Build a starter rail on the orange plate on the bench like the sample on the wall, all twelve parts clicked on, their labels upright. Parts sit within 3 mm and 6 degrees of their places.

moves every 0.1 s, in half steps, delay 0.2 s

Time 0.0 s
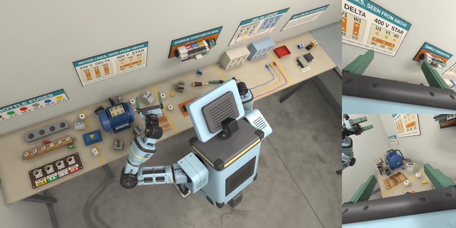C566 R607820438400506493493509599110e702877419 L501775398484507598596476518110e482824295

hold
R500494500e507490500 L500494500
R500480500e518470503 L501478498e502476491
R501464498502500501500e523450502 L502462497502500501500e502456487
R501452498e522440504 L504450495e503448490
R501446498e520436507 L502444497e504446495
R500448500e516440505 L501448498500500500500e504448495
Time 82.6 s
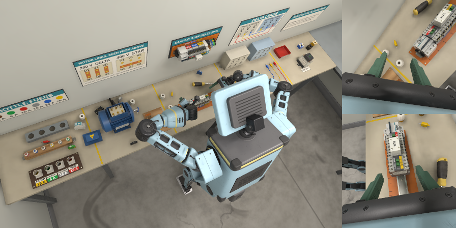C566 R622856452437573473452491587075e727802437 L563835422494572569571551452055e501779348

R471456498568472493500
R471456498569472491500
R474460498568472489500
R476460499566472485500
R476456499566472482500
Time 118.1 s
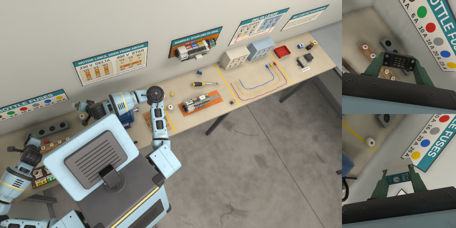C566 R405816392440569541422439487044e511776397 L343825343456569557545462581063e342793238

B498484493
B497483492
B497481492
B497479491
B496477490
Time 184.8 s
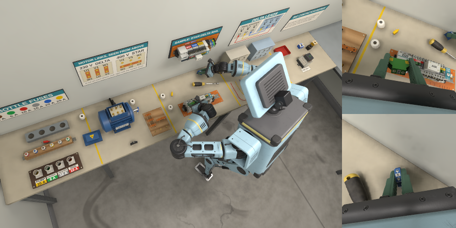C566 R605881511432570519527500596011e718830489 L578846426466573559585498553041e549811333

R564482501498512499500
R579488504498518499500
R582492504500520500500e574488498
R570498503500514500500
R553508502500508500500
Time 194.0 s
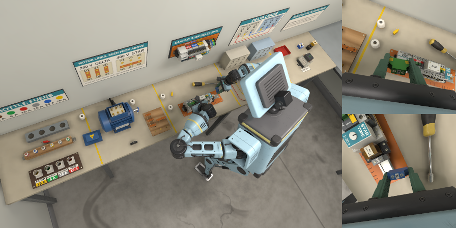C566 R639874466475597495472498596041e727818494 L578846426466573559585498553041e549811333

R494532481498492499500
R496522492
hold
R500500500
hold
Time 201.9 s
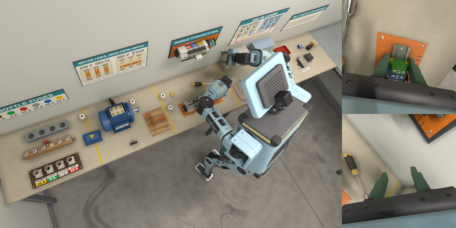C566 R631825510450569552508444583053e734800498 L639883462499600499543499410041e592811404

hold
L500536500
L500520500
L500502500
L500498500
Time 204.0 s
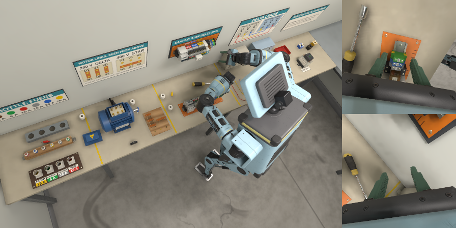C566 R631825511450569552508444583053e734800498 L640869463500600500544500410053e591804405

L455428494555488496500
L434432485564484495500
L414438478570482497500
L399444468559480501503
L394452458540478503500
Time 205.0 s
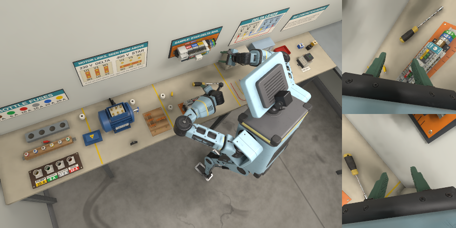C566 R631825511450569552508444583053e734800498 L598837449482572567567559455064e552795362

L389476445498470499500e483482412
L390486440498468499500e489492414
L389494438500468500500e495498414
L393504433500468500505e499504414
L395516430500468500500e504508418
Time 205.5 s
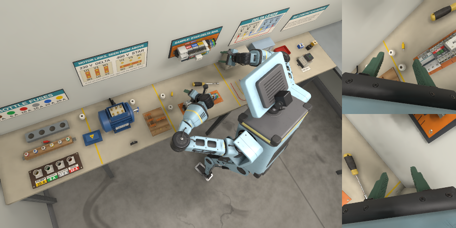C566 R631825511450569552508444583053e734800498 L568830433464573559577558475067e547789337

L401526426500468500500e509510422
L406534425500468500500e510512423
L409540425502470501500e515514429
L410544423502470501500e517514433
L411544421503470500500e519510437
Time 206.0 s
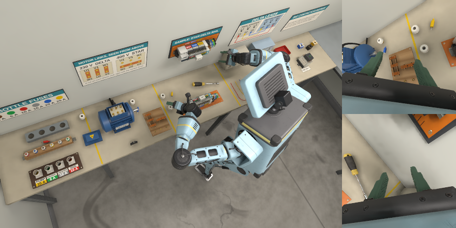C566 R631825511450569552508444583053e734800498 L540837412448572546581558500072e549791314

L414550421501472498500e519510444
L413544423502472501500e517504453
L413546423502474501500
L416548422500476490500
L420552420496480469500
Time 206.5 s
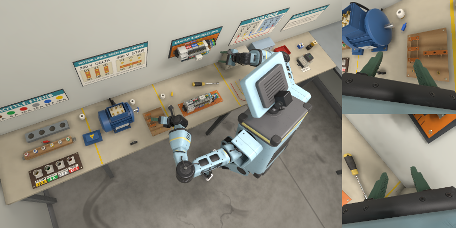C566 R631825511450569552508444583053e734800498 L516850390438572531578558523072e554794298

L426552425495484454500
L434548431497486448500
L441544439499490447500
L448540446503492452500
L451538449504494458500
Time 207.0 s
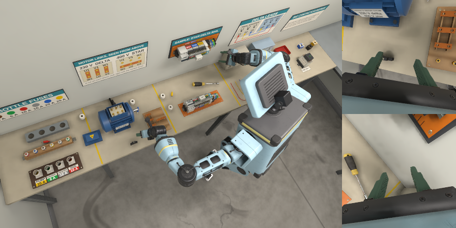C566 R631825511450569552508444583053e734800498 L495863369463590521589528536072e556794294

L459536462504496468500
L470538477503496482500
L481530488502498494500
hold
L498502499
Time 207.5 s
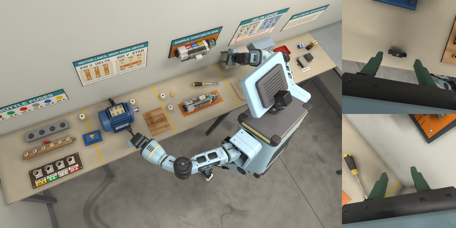C566 R631825511450569552508444583053e734800498 L485874359490597523591500541072e552798304

hold
hold
L500514503
L498528506
L498536509
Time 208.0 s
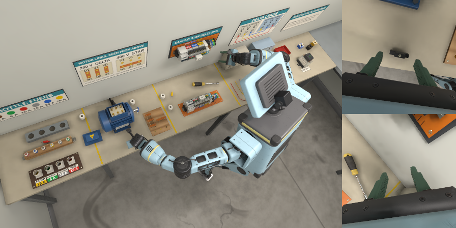C566 R631825511450569552508444583053e734800498 L484875358489597524591500541072e552799305

L497538508
L497532508
L498522506
L500512503
hold
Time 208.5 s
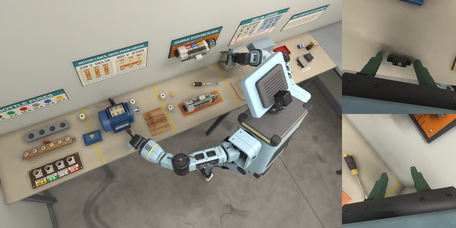C566 R631825511450569552508444583053e734800498 L483884361490597524591500541072e551803310

hold
L498498499500500500467
hold
hold
hold
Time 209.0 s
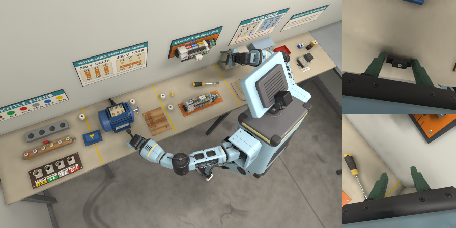C566 R631825511450569552508444583053e734800498 L483885361489597524591500541055e551804310

hold
hold
L509482504499500502500
L519464512498500506500
L536466522498502516500
L551478528496506525500
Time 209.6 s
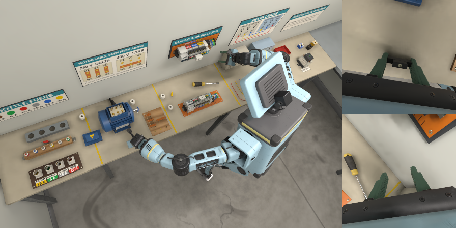C566 R631825511450569552508444583053e734800498 L484882361488597523591501541049e551803309

L558484533496506532500
L558484536498506536500
L561484538500508540500
L566482542501510543500
L573480547501512546500
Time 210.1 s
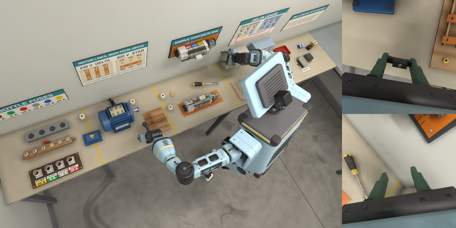C566 R631825511450569552508444583053e734800498 L499876370463590521589528536049e555798297

L579476551503514542500e498506506
L590476557504518528500e492504517
L599478558500522513500
L603482556498524503500
L601480558498526499500
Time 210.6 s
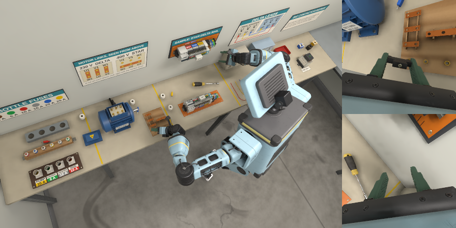C566 R631825511450569552508444583053e734800498 L521871384438573529579557524049e555799296

L603482556498528496500
L604482558498528496500e484506548
L604482558496530495500
L604484558495530494500
L605484556493530492500
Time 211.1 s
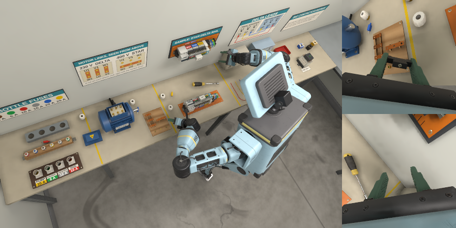C566 R631825511450569552508444583053e734800498 L550865400449574543583556502049e552802306

L607484554492532491500e487502578
L607482554494532491500e491498586
L605482556496532492500e497502590
L605484556498532496500e504506595
L605480556502532497500e511504596
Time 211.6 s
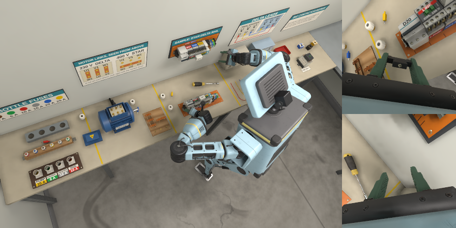C566 R631825511450569552508444583053e734800498 L579861416469580550583549474049e548803327

L605482556504530498500e517506595
L605480556507530498500e524508595
L605480556511530498500e529510589
L605480556513530500500e534512588
L606478559513528500500e540508587
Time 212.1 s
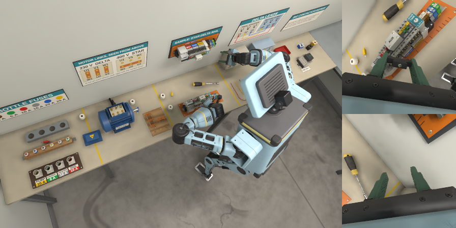C566 R631825511450569552508444583053e734800498 L608855433487579560573549452049e551805354

L604484558505526496500e548504586
L604494558488526493500e554490588
L597512557469528492500e560482587
L575534556456526492500e561486578
L554556555449524492500
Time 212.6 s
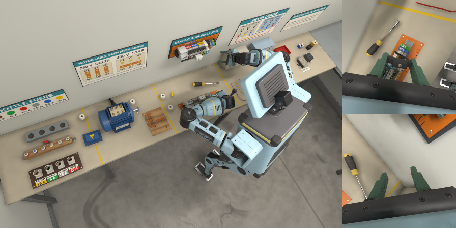C566 R631825511450569552508444583053e734800498 L637852449505580560560546434049e563806379

L523570547450522490500
L494580538456520492500
L484576525466514495500
L485562516480508497500
L487550508491504498500
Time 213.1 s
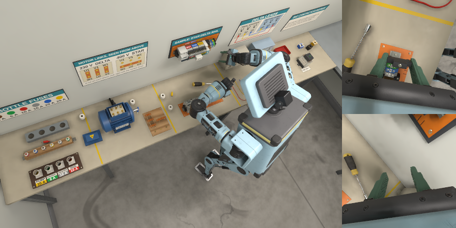C566 R631825511450569552508444583053e734800498 L645870462522596518545506411049e579807396

L490544503
L493526500500500500500
hold
hold
L500500500
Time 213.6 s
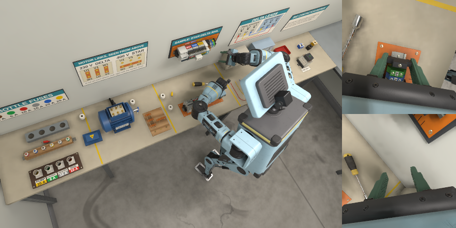C566 R631825511450569552508444583053e734800498 L643880464523597510543499410049e584814397

hold
L494502498
L488504496
L490506497
L496506499
L500508500
L500508500
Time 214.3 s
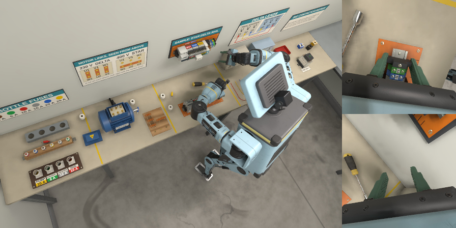C566 R631825511450569552508444583053e734800498 L641881463523597510543499410049e583814396

L499504502
L498502503
L500500500
L502500497
L502502497
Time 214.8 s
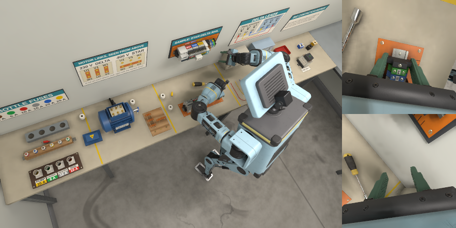C566 R631825511450569552508444583053e734800498 L641883463524597510543499410049e583815396

L500506500
L502514501
L502524501
L503530502
L503536502
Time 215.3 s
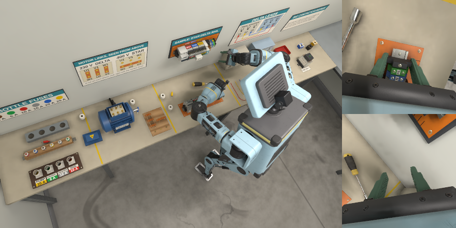C566 R631825511450569552508444583053e734800498 L641883463523597511543500410049e583815396

L503538502
L503536502
L502520501
L500502500
L500498500
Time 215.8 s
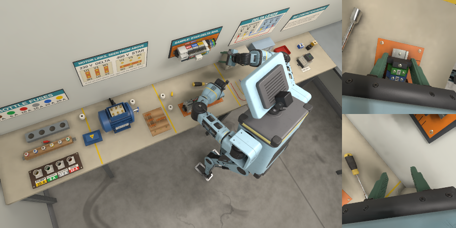C566 R631825510450569552508444583053e734800498 L641883463523597511543500410049e583816396

hold
hold
hold
L500498500500500500512
hold
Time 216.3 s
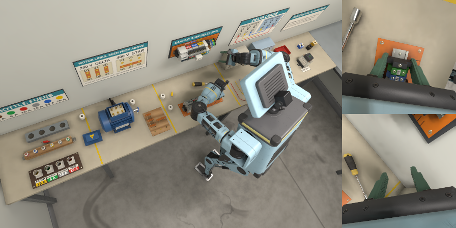C566 R631825511450569552508444583053e734800498 L641883463523597511543500410049e583816396

L500498500
hold
hold
hold
L497480498
L492458497
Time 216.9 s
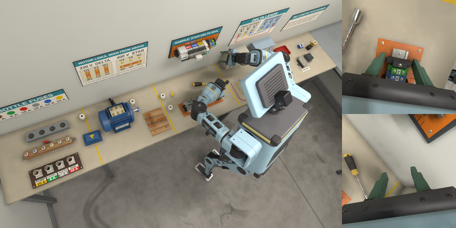C566 R631825511450569552508444583053e734800498 L641883463523597511543500410061e583815396

L490446497
L488448493
L479450492503500502500
L466450489506498505500
L443444483513496512500
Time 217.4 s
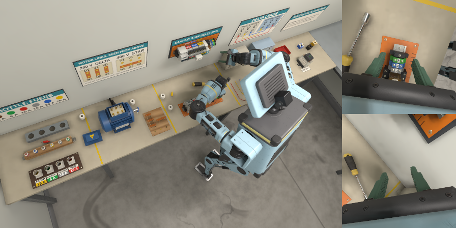C566 R631825511450569552508444583053e734800498 L638871462523597511543500410061e579810395

L422438474520494520500
L412434471528494523500
L409434472531494526500
L408432473532492527500
L408430473534492528500e454452428
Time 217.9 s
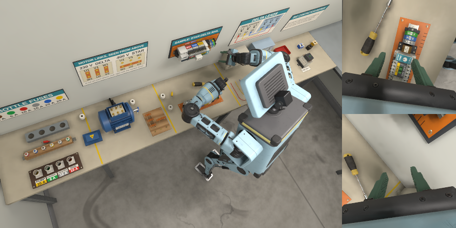C566 R631825511450569552508444583053e734800498 L619854455506595530545525414061e565798384

L408430473532492527500e457456423
L410430473531492526500
L415432474528494523500
L424438475521496518500
L440452480513496512500
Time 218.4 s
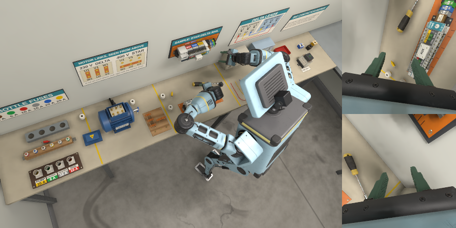C566 R631825511450569552508444583053e734800498 L594834448480580557540560431061e553786363

L460468487510496507500
L480486493
hold
hold
hold
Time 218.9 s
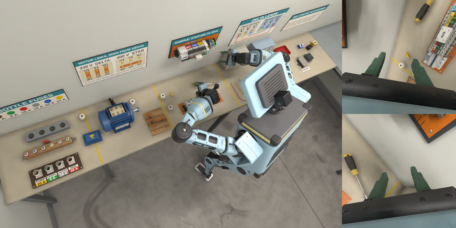C566 R631825511450569552508444583053e734800498 L582825443472571564536570438061e549783348

hold
hold
hold
hold
hold
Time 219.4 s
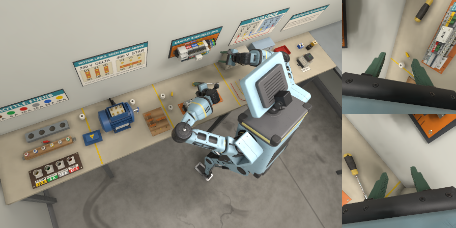C566 R631825511450569552508444583053e734800498 L582825443472571564536570438061e549783348

hold
hold
hold
hold
hold
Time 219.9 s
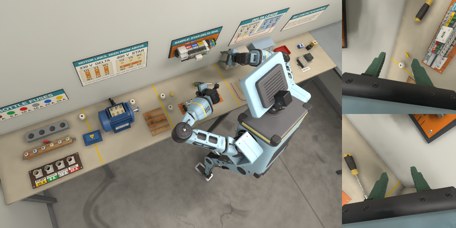C566 R631825511450569552508444583053e734800498 L582825443472571564536570438061e549783348

done
